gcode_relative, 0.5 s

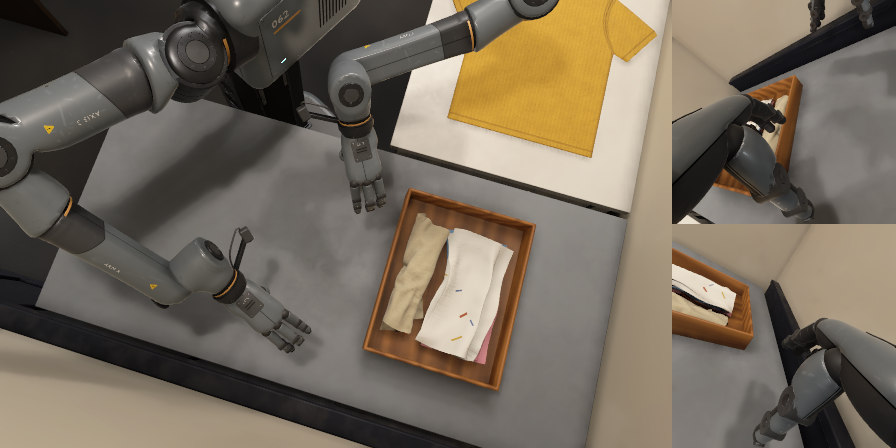R 427 -398 158, 23 7 -97, 97 1 23, 96, tips 17 -13 122, 29 105 124, 6 107 125, -18 108 121. L 342 -103 177, 5 -2 -100, -87 49 -5, 96, tips 16 12 122, 29 -106 123, 6 -107 125, -18 -107 121. Base. Camera 522 -340 1165, -14 14 -98, 71 70 0

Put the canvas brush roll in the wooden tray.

T1 G91 G1 X-0.5 Y0.0 Z0.2
T2 G91 G1 X-2.6 Y0.5 Z-0.1 A-0.1 B-0.1 C-0.7 S96.0
